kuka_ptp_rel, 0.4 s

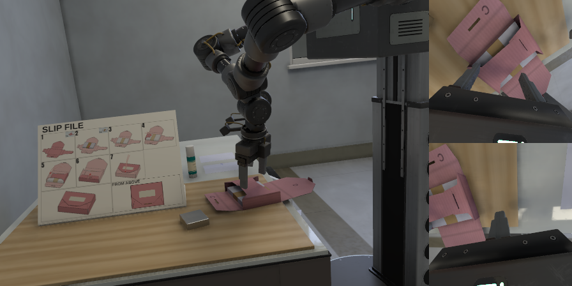R joints 71 26 -123 122 -56 -51 0, 358 -180 66, 25 8 -96, -3 -100 -9, 0. L joints 80 5 -122 98 -45 -15 -56, 415 6 82, 0 -22 -97, -81 -57 13, 85. Torso joints 745. Base. Camera 755 966 432, -23 -94 -23, -96 26 -10

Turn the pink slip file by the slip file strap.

R: PTP_REL {A1 0.02, A2 -0.06, A3 0.00, A4 -0.04, A5 -0.04, A6 0.05, A7 0.06}
L: PTP_REL {A1 0.72, A2 -1.93, A3 -2.35, A4 -1.28, A5 3.16, A6 1.16, A7 -15.39}
